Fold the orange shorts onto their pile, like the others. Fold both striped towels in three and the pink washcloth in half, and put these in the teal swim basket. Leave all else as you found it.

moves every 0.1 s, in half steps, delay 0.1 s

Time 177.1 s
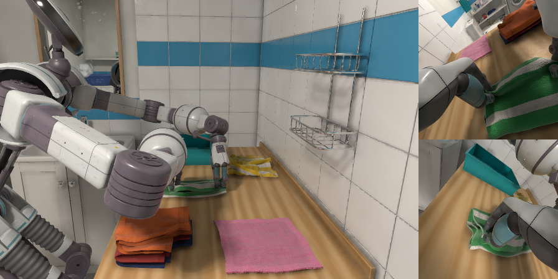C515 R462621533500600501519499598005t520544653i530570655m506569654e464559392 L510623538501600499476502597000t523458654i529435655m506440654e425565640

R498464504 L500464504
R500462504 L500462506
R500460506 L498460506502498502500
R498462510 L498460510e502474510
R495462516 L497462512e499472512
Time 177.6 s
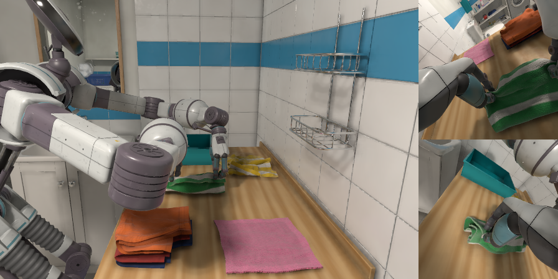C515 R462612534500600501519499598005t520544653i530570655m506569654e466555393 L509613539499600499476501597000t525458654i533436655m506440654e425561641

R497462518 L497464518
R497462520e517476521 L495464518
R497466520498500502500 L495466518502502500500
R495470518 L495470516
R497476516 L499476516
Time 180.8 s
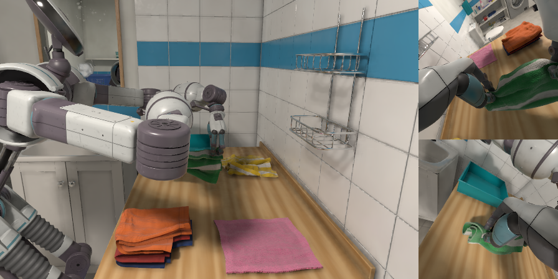C515 R460590546500600500519500598005t520544653i530570655m506569654e476545408 L507592551499600500476500597000t525458654i533436655m506440654e421550649

R493464530500502500500 L495464530
R493462532 L495464532500502500500
R494464534 L493466532
R492468536 L492468534
R492470538e516476543 L492470538
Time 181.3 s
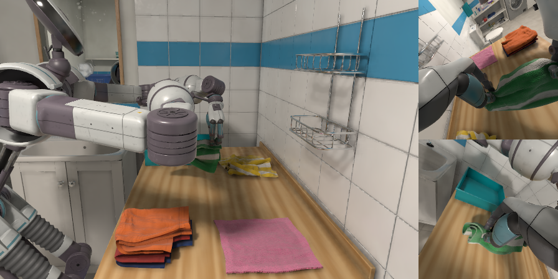C515 R458581554500600500520500598005t520544653i530570655m506569654e480540417 L506583558500600500477500597000t525458654i533436655m506440654e417545653

R490472542502502498500 L492474542
R490476544 L490476542e477486519
R490478546 L490478544e475484519
R490480550 L490480548500502500500e471488521
R490482554500500500500 L490482552e473492519
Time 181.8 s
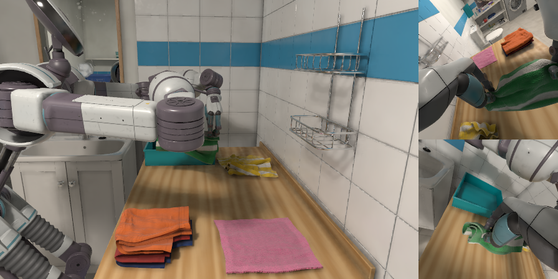C515 R456575564500600500521500598005t520544653i530570655m506569654e484535429 L503576568500600500477499597000t525458654i533436655m506440654e412542657

R488482555 L490482556e473492519
R487482559 L487480557e471494519
R487482561 L485482559e467492521
R487484563 L485484561e469492519
R485484565500502500500 L487484565e469490519
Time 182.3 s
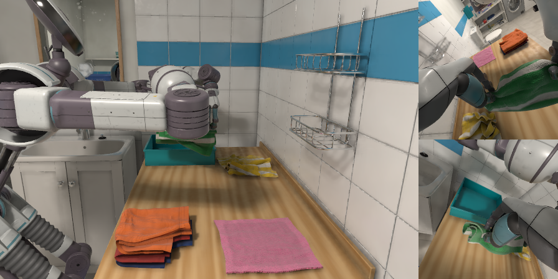C515 R453570578500600500521500598005t520544653i530570655m506569654e486531445 L500571582500600500478500598000t525458654i533436655m506440654e405541662

R485486567 L487486565e467492519
R485488567 L487488567500502500500
R485488567 L487490567
R485492567 L485492567
R487494569 L487494567
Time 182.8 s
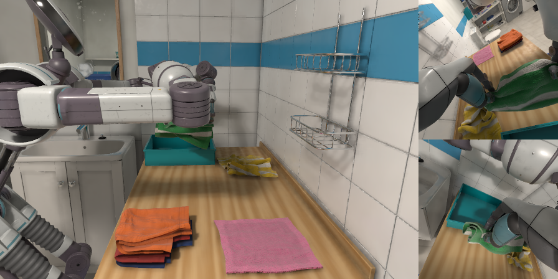C515 R450567595500600499522501598005t520544653i530570655m506569654e487528463 L497568599500600500479500598000t525458654i533436655m506440654e396539667

R487496569 L487494567e473492513
R487496567502502498500 L487498565e471494513
R487498567 L487500567e471492513
R487500567 L487502567500502500500
R487502569 L487500569
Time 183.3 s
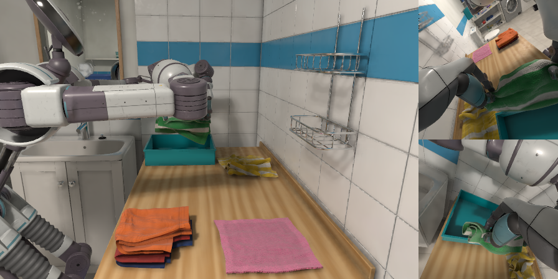C515 R446566612500600500523500597005t520544653i530570655m506569654e484526481 L494567616500600500479500598000t525458654i533436655m506440654e389538670

R487502571 L487502571
R487504573e477474567 L489502572
R487504571e475442559 L487504571
R487502569502502500500e471424557 L487502569
R487502567e471452557 L487506565
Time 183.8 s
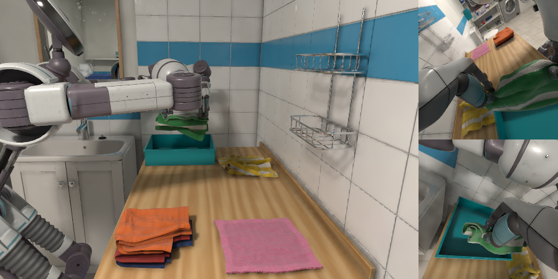C515 R443566631500600499523501597005t520544653i530570655m506569654e479521498 L491568634500600499479500598000t525458654i533436655m506440654e383538672

R489504566e471480559 L489504564502502500500
R491506562e473502557 L489506562
R491506558 L491506558
R490508552 L492508552
R490506548 L492506546
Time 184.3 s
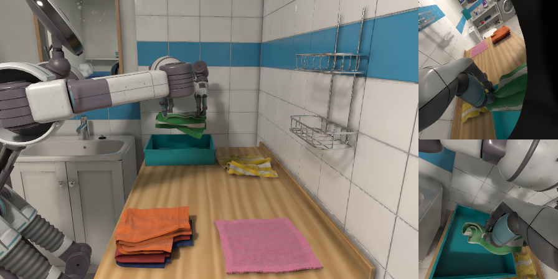C515 R441568647500600499523501597005t520544653i530570655m506569654e472515512 L488569650500600500480500598000t525458654i533436655m506440654e380537673

R492506542 L492508542
R492508538 L492510536
R494512534 L495512532
R495518530 L497518528
R497526526 L497526528e496500502
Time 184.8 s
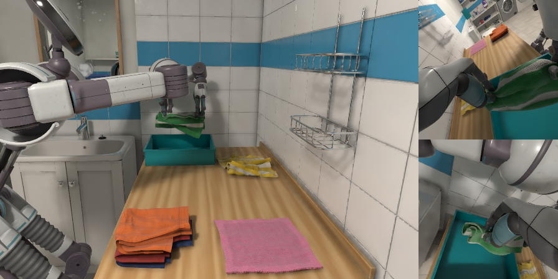C515 R438570657500600500523500597005t520544653i530570655m506569654e467517521 L486571660500600500480500598000t525458654i533436655m506440654e379538674

R497532524 L497532524
R495536522 L497536522
R497538520 L497538520
R495542518500502500500e491538514 L497540516
R497540514e491538516 L497540514
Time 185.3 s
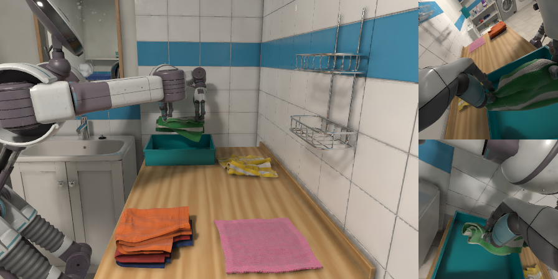C515 R438578663500600500523500597005t520544653i530570655m506569654e464522527 L485579666499600500480500598000t525458654i533436655m506440654e378540674

R497538512 L497538512
R497534512 L497534512
R498534510 L498532510
R500528508 L498528508
R500516504 L500516504
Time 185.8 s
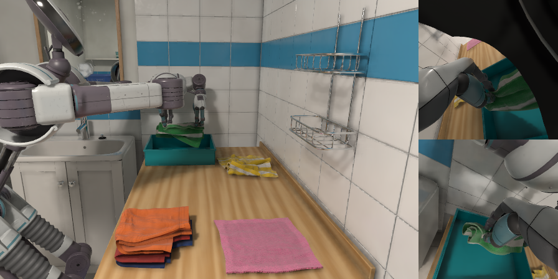C515 R437587667500600500524500597005t520544653i530570655m506569654e462529530 L485589669499600500480499598000t525458654i533436655m506440654e377543674

hold
hold
hold
hold
hold
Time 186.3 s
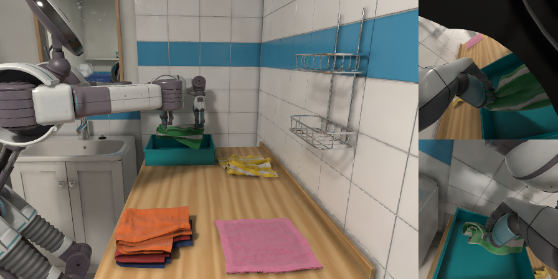C515 R437589667500600500524500597005t520544653i530570655m506569654e461530530 L485591670500600501480499598000t525458654i533436655m506440654e377543674

hold
R502506500 L500506500
R502514498 L500514500498502500500
R500522498 L500522498
R500524498 L500524498
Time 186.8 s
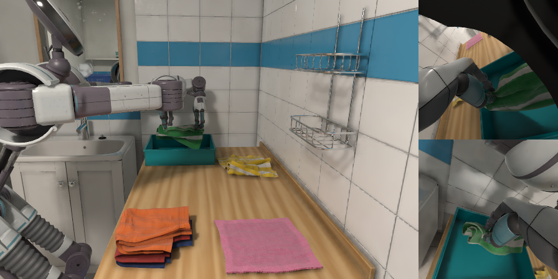C515 R437590667500600500524500597005t520544653i530570655m506569654e461531530 L485592670500600500481500598000t525458654i533436655m506440654e377544674

R500526498 L500526496500500498500
R502528496 L500528496e496502502
R500530492e504538492 L500530492
R502532490e505554488 L500530492
R503536486e507550484 L503534488
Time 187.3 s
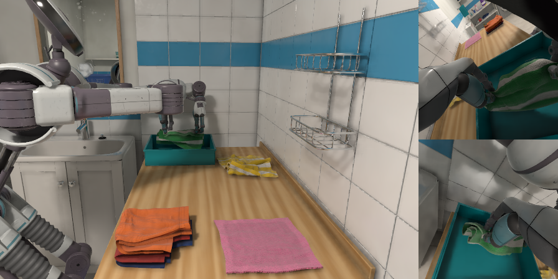C515 R437597666500600500524500597005t520544653i530570655m506569654e462535529 L485599669500600500481500598000t525458654i533436655m506440654e377545674

R503536486 L503536486
R501538482 L503536480
R501534480 L503534480
R503534478e507540482 L501534478
R503534478e505556478 L503534480
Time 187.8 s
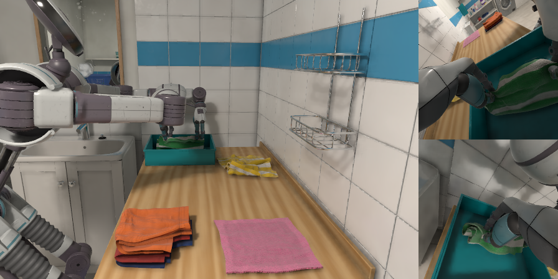C515 R438606662500600500524500597005t520544653i530570655m506569654e464544526 L485608665500600500481500598000t525458654i533436655m506440654e377549673

R501536478e505552478 L503534478
R503532478e507530480 L503532478
R503528478e509518480 L503528478
R503526478 L503526478
R503524478 L503526476
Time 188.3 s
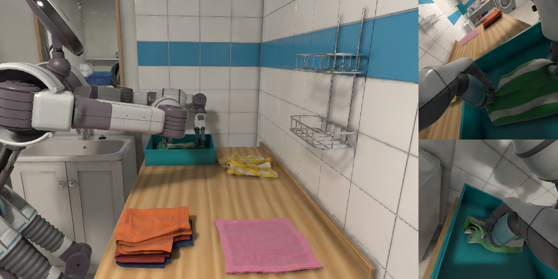C515 R438614657500600500524500597005t520544653i530570655m506569654e465554520 L486616659500600500481500598000t525458654i533436655m506440654e377551673

R503522478 L503522478
R503520480e505524482 L503520480
R503520480e503532480 L503518482
R501516484e501536482 L503514484
R501512486e499530486 L501512486
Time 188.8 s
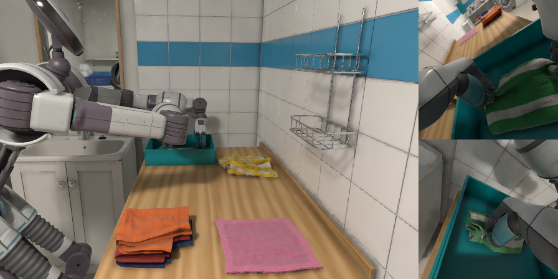C515 R439620651500600500524500597005t520544653i530570655m506569654e467559515 L486621654500600500481500598000t525458654i533436655m506440654e377554672

R500508492e498522492
hold
L500500500
hold
hold
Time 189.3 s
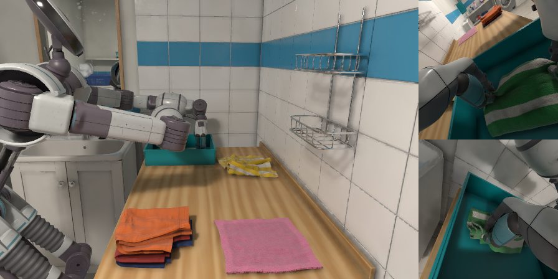C515 R439621650500600500524500597005t520544653i530570655m506569654e467563513 L487623652500600500481500598000t525458654i533436655m506440654e377555672

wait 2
R500502500t504522492i499487495m500495498 L500502500t499476491i496514494m501504497
R500504498t502504498i500502499m500508500 L500504498t498494497i497497499m500488500
Rt501483500i500515500m500516500 Lt497514500i499477501m500471501
R502504496t501475501i500520500m500520501 L502502496t498522500i499470500m500468501
Rt501475500i500522499m500518500 L502502498t498525500i498474499m500478500
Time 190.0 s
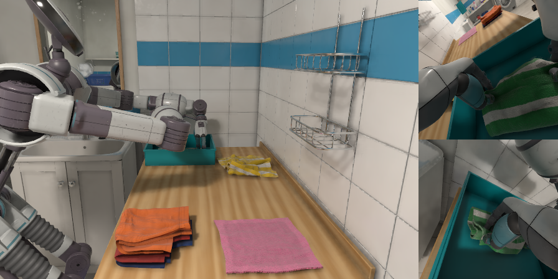C515 R439622649500600500524500597023t521536653i530579654m506580654e467563513 L487623652500600500481500598022t522463653i531423656m506420655e377555672

R500504498t501488500i500514500m500513500 L502502498t499519499i498487499m500490499
R498502498t500497500i500506500m500506500 L500502498t499512499
R500502498t500501500 L500502496i500499500m500499500
R502500496 Lt500502500i500501500
L500502498500500502500t500499500
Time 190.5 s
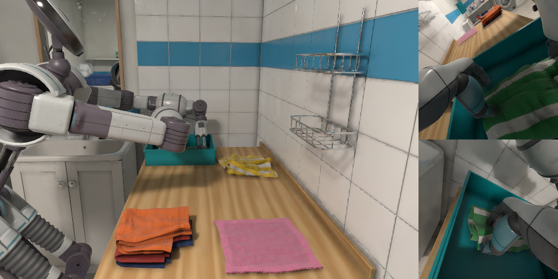C515 R439622649500600500524500597056t521519653i530596654m506596654e467564513 L487624651500600500481500598063t521487652i530404655m506404654e377555672

R500500496 L500502498t501497500
Lt501496500
R500500498 L500500496t501495501
R500500498 Lt501495501
R500500496 L500500496t500496501
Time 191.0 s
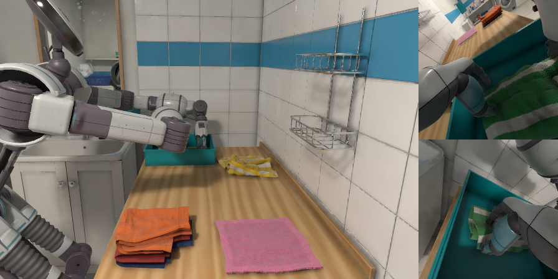C515 R439622648500600500524500597056t521520653i530596654m506596654e468564512 L487624650499600500481500598059t521483653i529405655m506404654e378555672

R500500496 L502500496t500496500
R500500496
R500498496 L500498496
L500498496t500498500
R500498498
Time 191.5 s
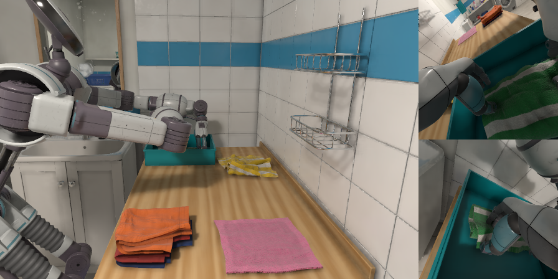C515 R440622647500600500524500597056t521520653i530596654m506596654e468564511 L487624649500600500481500598055t521480653i529405655m506404654e378555672

R500498496 L500498498t500499500
R502496496 L500498498
R500494496 L500494496
R500490498 L500488496
R500482498 L500480498t500501500
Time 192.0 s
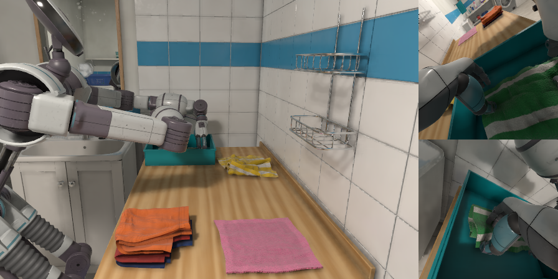C515 R440621646500600500524500597056t521520653i530596654m506596654e469563510 L487623649500600500481500598054t522479653i529405655m506404654e378555672

R500476498 L500476498
R500472498 L500472498e498482504
R502470498 L500470498
R502466498 L500466500
R500466498 L500468498
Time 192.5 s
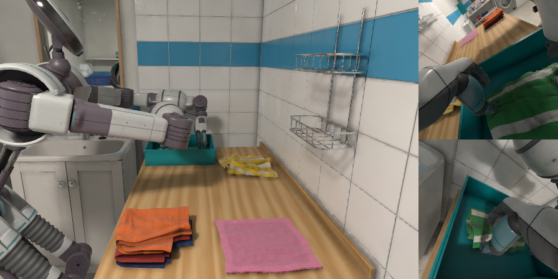C515 R440615646500600500524500597056t521520653i530596654m506596654e470560510 L487616648500600500481500598054t522479653i529405655m506404654e377552672

R500464498 L502464496
R502462496 L502462496
R502458496 L502458496
R502456496 L500458496
R502456498 L502456496
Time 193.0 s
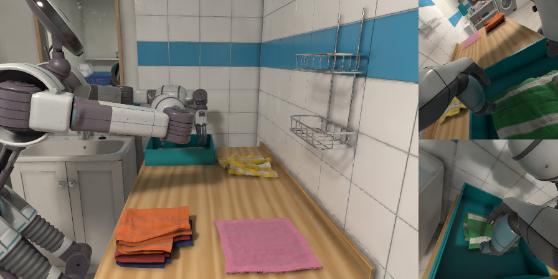C515 R440605645500600500524500597056t521520653i530596654m506596654e471555510 L488606648500600500481500598054t522479653i529405655m506404654e377550673

R502458498e504482500 L502458496
R500474498e502492500 L502472498
R500488498
hold
hold
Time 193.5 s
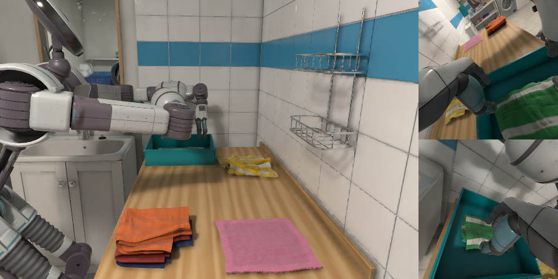C515 R440598644500600500524500597056t521520653i530596654m506596654e472551510 L488600647500600500481500598055t522479653i529405655m506404654e378548673

hold
R514496497e506476494 L512496495500498500500
R531492489500502500500e515454485 L529490489500496500500
R547486484500504500500e519454475 L543486486500494500500
R553488480500506500500e517476471 L549486484502492500500
R563484479500506500500e515492469 L555484482502490500500
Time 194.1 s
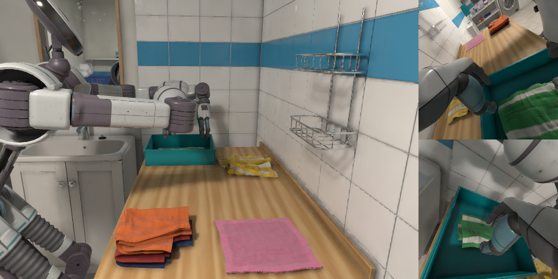C515 R445597643500600500525500597056t521520653i530596654m506596654e475544507 L492598645499600499479501598054t522479653i529405655m506404654e382547672

R569484475500506500500 L561484481500488498500
R575486471500506500500 L567486477500488498500
R579488472500506500500 L571486475500486498500e557494477
R583488470500506500500 L575488473502486500500e559490473
R584492468500506500500 L575492473502486500500e559492471
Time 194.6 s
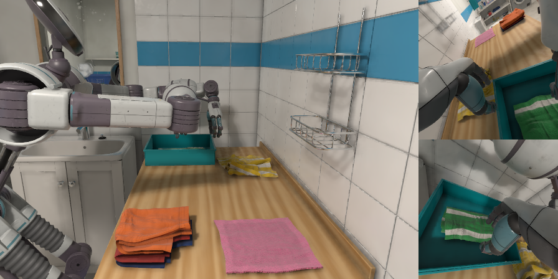C515 R463593636500600500530500595056t521520653i530596654m506596654e479542498 L508594640500600500469500595054t522479653i529405655m506404654e394547666

R586496468500508500500 L577496471500486498500e564500467
R588500468500508500500 L579498474500486498500e562500463
R588502468500506500500 L579500474500486498500e562496461
R586506466500506500500 L579504474502486498500
R582506466500506498500 L577508473502486498500
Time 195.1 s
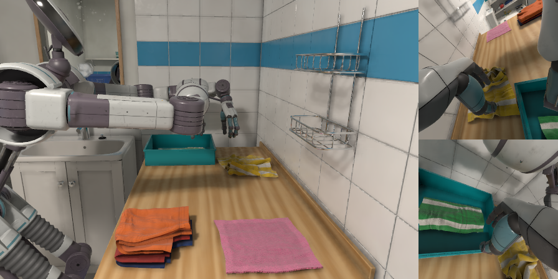C515 R484592628500600500536500593056t521520653i530596654m506596654e482542489 L528593633499600499458500591055t522479653i529405655m506404654e411546657

R580506468500508498500 L573508473502488498500
R575510469500506500500 L569510475500488498500
R569512471500506500500 L565512479500488498500
R563512475500506500500 L559514481500490500500
R557512477 L553512482502492500500
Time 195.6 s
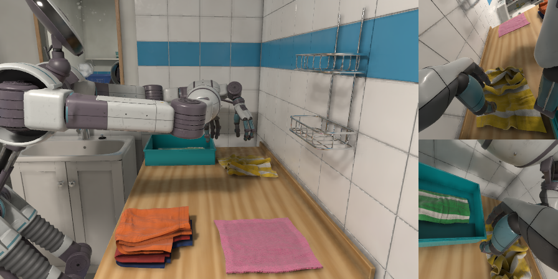C515 R504595620500600500541500591056t521520653i530596654m506596654e483543482 L546596627500600499448500585055t522479653i529405655m506404654e426546645

R549510480500504500500 L545512484502492498500e536492464
R539510484 L537510488502494498500
R522504491500502498500 L520506493
hold
R500500500
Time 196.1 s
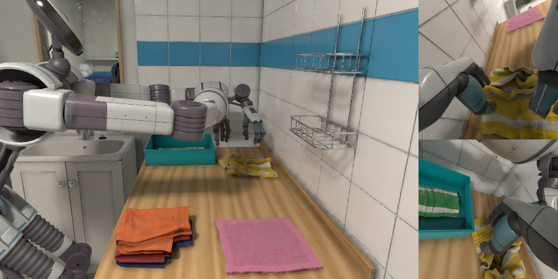C515 R515597615500600500544500590056t521520653i530596654m506596654e484544479 L556598623499600500443500582055t522479653i529405655m506404654e435544635

hold
hold
B502502500
B508509500
B515518500
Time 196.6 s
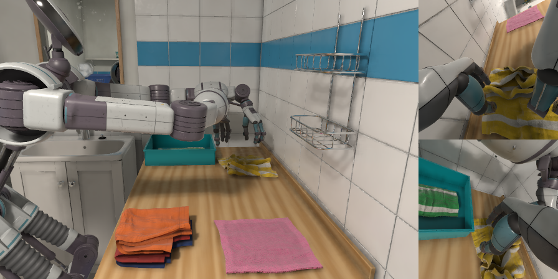C515 R515597616501600500544500590056t521520653i530596654m506596654e484544479 L556598624500600500443500582055t522479653i529405655m506404654e435545636

B522525500
B525528500
B523526500
B517520500
B509510500
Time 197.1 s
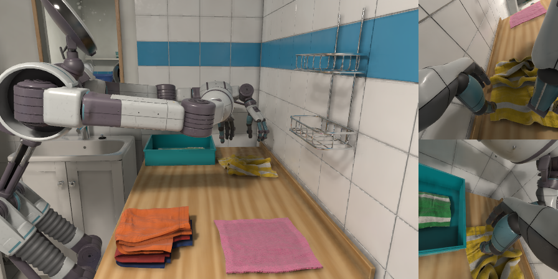C515 R523598630500600499544500590056t521520653i530596654m506596654e491544492 L564599638500600500443500582055t522479653i529405655m506404654e442545649

hold
hold
hold
L502502502500498500500
hold
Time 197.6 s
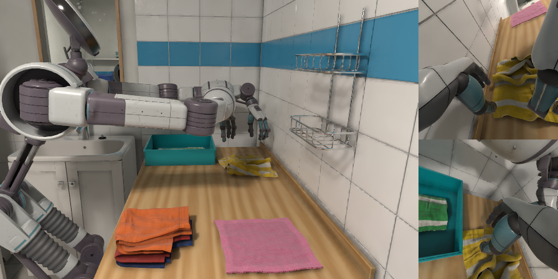C515 R524597631501600500544500590056t521520653i530596654m506596654e493544495 L565598639500600501444500583055t522479653i529405655m506404654e444545652

hold
hold
hold
hold
L500500500
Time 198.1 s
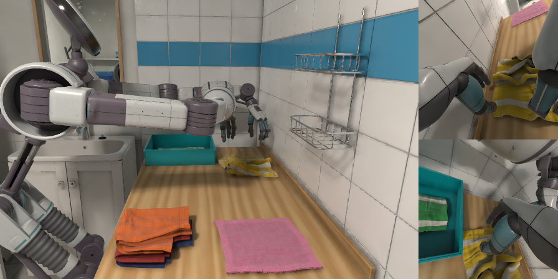C515 R524597632501600500544500590056t521520653i530596654m506596654e493544495 L565598640500600500443500582055t522479653i529405655m506404654e443545652

R500506502 L500506500
R500514500 L500514500
R500526500 L500526500
R502536500 L502536498
R502544500 L502544498
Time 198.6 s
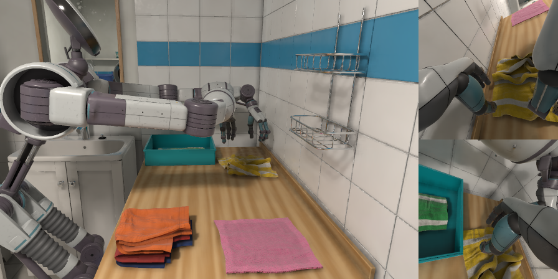C515 R524599632501600500544500590056t521520653i530596654m506596654e493545495 L565601640500600500443500582055t522479653i529405655m506404654e443546652

R502548500 L502550498
R504552500 L502552500
R502554502 L502552498
R502552502 L500552498
R500548500 L502548496
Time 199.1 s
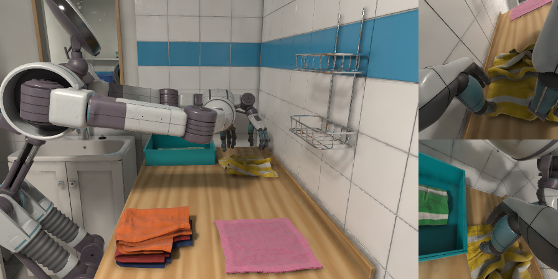C515 R525612632500600500544500590056t521520653i530596654m506596654e491551496 L565613640500600500443500582055t522479653i529405655m506404654e444552649

R500542500 L502542498
R502536500 L500536498e504510492
R502526500 L500526500
R500514500
hold
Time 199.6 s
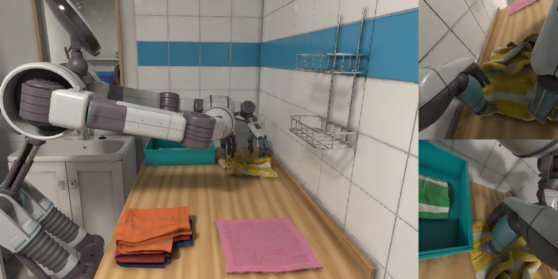C515 R525622632500600500544500590056t521520653i530596654m506596654e490556497 L566623639500600500443500582055t522479653i529405655m506404654e445556647

hold
hold
L500502500
R500508500 L500508500
R500516500500500502500 L500516498
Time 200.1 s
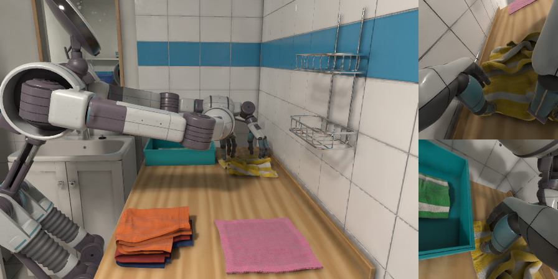C515 R525622632501600500544500590056t521520653i530596654m506596654e490557497 L566624639500600500443500582055t522479653i529405655m506404654e445556646

R500522498 L500522496
R500522498 L500524496
R500522498 L500522496
R500520498 L500520496
R500518498 L502518498
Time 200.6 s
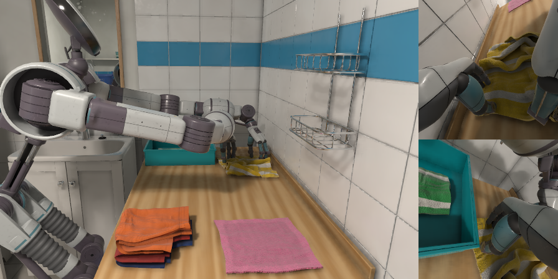C515 R525627632500600500544500590056t521520653i530596654m506596654e489559497 L566629638500600500443500582055t522479653i529405655m506404654e446558645

R500518498 L500518500
Li500499500
R502514500 L502514502
L502514502i501499500
Ri501499501 Li501498500
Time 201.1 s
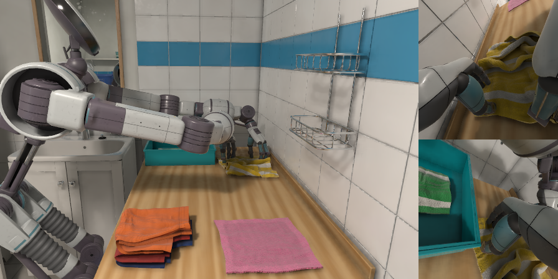C515 R525628632500600500544500590055t521520653i529596654m506596654e489560497 L566629638500600501443500582055t521480653i529405654m506405654e446559644

Lm500498500
R502512500 L500512502
Rm500500501 Lm500498501
Rt500500501
Ri501500500
L502512500
Rm500501500
R502512498
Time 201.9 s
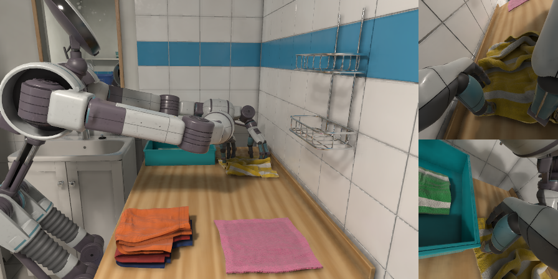C515 R525627632500600500544500590055t521520654i530595655m506595655e489560497 L566629638500600501443500582055t521480653i530404654m506405654e446559644

Ri500500499 Li500499501
Rt500500499
Lt501499501
hold
Lm499498501
R502510500500500500500t500503500i500498500m500498500 Lt501496500i500504500m500502501
R502512500502500500500t500505500i500496500m500495500 L500512502498500500500t500494499i500507499m500505500
Lm500506499
R502512498502500500500i500496500m500495500 L500512502t500494500i500506500m500506500
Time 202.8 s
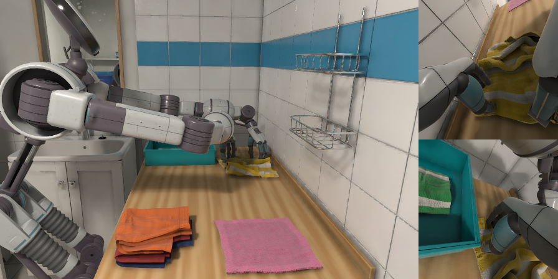C515 R525628632500600501544499590053t522521653i530595654m506594654e489560497 L566629638500600500443500582052t521479654i530407655m506406655e446559644

Rt500504500i500496500m500495500 Li500504500m500505500
Rt500504500m500495500 Lt501495500i500505500m500505500
Rt500504500i500497500m500495500 Lt501494500i500506500m500505500
Rt500505500i500497500m500495500 Lt501493499m500505500
Rm500495500 Li500505500m500505500
